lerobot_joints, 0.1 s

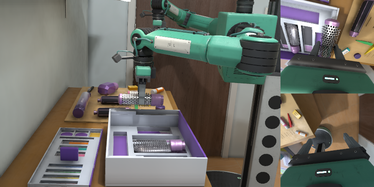R joints 97 57 -77 123 -76 104 -113, 458 -252 242, 1 0 -100, 0 -100 0, 110. L joints 97 85 -96 117 91 -91 43, 452 468 127, 1 1 -100, 19 -98 0, 48. Torso joints 565. Base. Camera 338 1509 448, 11 -95 -28, -99 -12 5
{"right_j1.pos": 97.4, "right_j2.pos": 57.5, "right_j3.pos": -77.1, "right_j4.pos": 122.9, "right_j5.pos": -76.3, "right_j6.pos": 103.6, "right_j7.pos": -112.5, "right_grip.pos": 100, "left_j1.pos": 97.1, "left_j2.pos": 85.0, "left_j3.pos": -95.7, "left_j4.pos": 117.3, "left_j5.pos": 90.7, "left_j6.pos": -90.8, "left_j7.pos": 43.0, "left_grip.pos": 44, "t1.pos": 564.7, "forward.pos": 0.0, "left.pos": 0.0, "turn_left.pos": 0.0}

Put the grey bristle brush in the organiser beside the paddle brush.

{"right_j1.pos": 97.4, "right_j2.pos": 57.4, "right_j3.pos": -77.1, "right_j4.pos": 122.9, "right_j5.pos": -76.4, "right_j6.pos": 103.6, "right_j7.pos": -112.5, "right_grip.pos": 100, "left_j1.pos": 94.9, "left_j2.pos": 92.5, "left_j3.pos": -95.9, "left_j4.pos": 117.7, "left_j5.pos": 88.8, "left_j6.pos": -89.2, "left_j7.pos": 36.2, "left_grip.pos": 37, "t1.pos": 564.7, "forward.pos": 0.0, "left.pos": 0.0, "turn_left.pos": 0.0}
